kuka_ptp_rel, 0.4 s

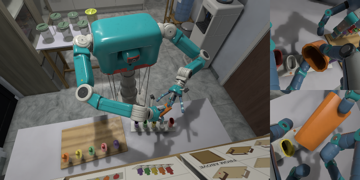R joints 74 20 -54 66 100 -70 39, 508 64 978, -14 65 -74, 98 22 0, 57, tips 0 -50 123, 19 0 91, 0 20 123, -19 0 91. L joints 31 52 -34 127 -134 46 8, 478 131 995, 62 -66 -43, 14 -45 88, 21, tips 0 18 123, 83 0 119, 0 -16 123, -75 0 122. Torso joints 452. Base. Camera 810 -175 1732, -55 16 -82, 28 96 0

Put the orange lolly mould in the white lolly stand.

R: PTP_REL {A1 0.90, A2 14.38, A3 -5.03, A4 26.08, A5 -9.98, A6 1.80, A7 20.15}
L: PTP_REL {A1 11.30, A2 2.07, A3 -6.30, A4 -1.11, A5 2.40, A6 10.07, A7 -4.57}
L: GRIP(6.5)
